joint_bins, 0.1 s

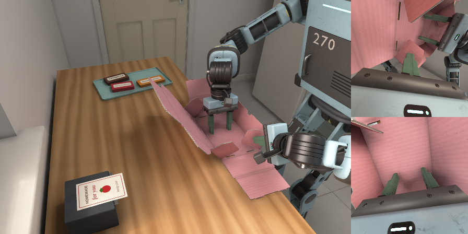R joints 71 12 -67 76 62 -85 -34, 505 -10 877, 0 22 -98, 100 -1 0, 60. L joints 55 45 -56 94 108 -61 21, 446 121 915, -6 -82 -57, -5 -57 82, 0. Torso joints 493. Base. Camera 898 571 1434, -28 -75 -60, -94 34 1

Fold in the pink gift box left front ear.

128 128 128 128 128 128 128 139 129 124 126 126 128 124 124 1 128 128 128 128
